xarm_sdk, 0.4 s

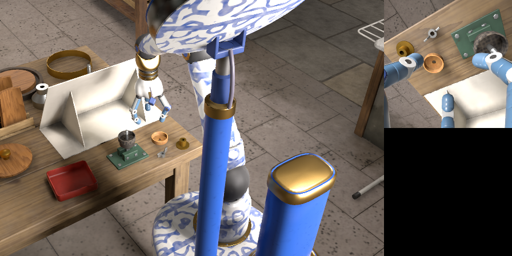R 504 -36 961, -1 -1 -100, 81 58 -2, 70, tips 0 -43 147, 37 21 147, -37 21 147. Base. Camera -637 643 1968, 63 -47 -62, -57 -82 4
arm.set_servo_cartesian([503.5, -35.7, 961.1, -179.1, -0.2, 125.5])
arm.set_gripper_position(416)
arm.move_thumb(0.0, -42.6, 146.9)
arm.move_index(37.0, 21.3, 147.0)
arm.move_middle(-37.3, 21.4, 146.8)
base.move(0.0, 0.0, 0.0)

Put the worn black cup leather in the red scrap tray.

arm.set_servo_cartesian([522.1, 38.3, 935.5, -179.5, 0.0, 125.5])
arm.move_thumb(0.0, -42.8, 146.9)
arm.move_index(37.3, 21.5, 147.0)
arm.move_middle(-37.1, 21.0, 147.0)
base.move(0.1, 0.0, 0.0)
